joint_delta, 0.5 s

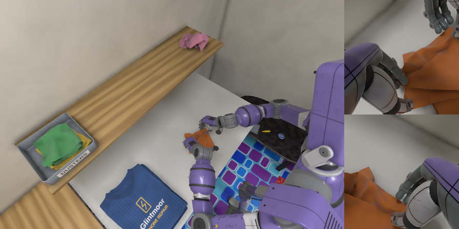R joints 62 38 -63 109 18 -73 75, 508 -98 831, 4 15 -99, 99 -13 2, 23, tips 15 28 124, 21 65 125, 4 65 125, -13 65 121. L joints 56 32 -55 107 25 -64 38, 493 45 826, 1 -7 -100, -93 38 -4, 26, tips 15 -26 125, 21 -67 126, 4 -67 126, -13 -68 122. Torso joints 451. Base. Camera 305 451 1826, 36 -42 -83, -76 -65 0

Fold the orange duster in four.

R512505510516518480493499t501499500i500500500m500500500r500500500 L510507509520516478499499t500500500i500501500m500499500r500500500 B500500500
